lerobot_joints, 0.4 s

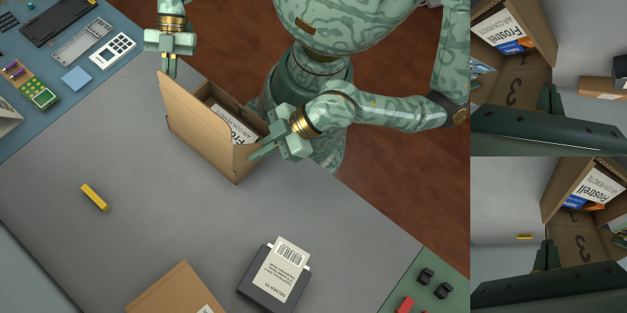R joints 18 38 -31 124 51 -73 34, 475 -150 147, 62 41 -66, -55 83 0, 2. L joints 18 26 -28 121 50 -81 29, 483 114 146, 61 -42 -67, 57 82 0, 2. Torso joints 357. Base. Camera 792 313 935, -32 -26 -91, -65 76 1
{"right_j1.pos": 18.4, "right_j2.pos": 38.0, "right_j3.pos": -30.9, "right_j4.pos": 123.8, "right_j5.pos": 51.0, "right_j6.pos": -72.5, "right_j7.pos": 33.6, "right_grip.pos": 2, "left_j1.pos": 17.8, "left_j2.pos": 26.2, "left_j3.pos": -28.0, "left_j4.pos": 121.3, "left_j5.pos": 50.0, "left_j6.pos": -80.7, "left_j7.pos": 29.4, "left_grip.pos": 2, "t1.pos": 356.6, "forward.pos": 0.0, "left.pos": 0.0, "turn_left.pos": 0.0}

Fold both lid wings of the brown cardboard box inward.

{"right_j1.pos": 13.3, "right_j2.pos": 18.5, "right_j3.pos": -32.5, "right_j4.pos": 126.7, "right_j5.pos": 25.1, "right_j6.pos": -95.5, "right_j7.pos": 59.9, "right_grip.pos": 0, "left_j1.pos": 12.5, "left_j2.pos": 7.8, "left_j3.pos": -31.4, "left_j4.pos": 122.7, "left_j5.pos": 19.8, "left_j6.pos": -96.1, "left_j7.pos": 53.4, "left_grip.pos": 0, "t1.pos": 356.8, "forward.pos": -0.1, "left.pos": 0.1, "turn_left.pos": 0.0}
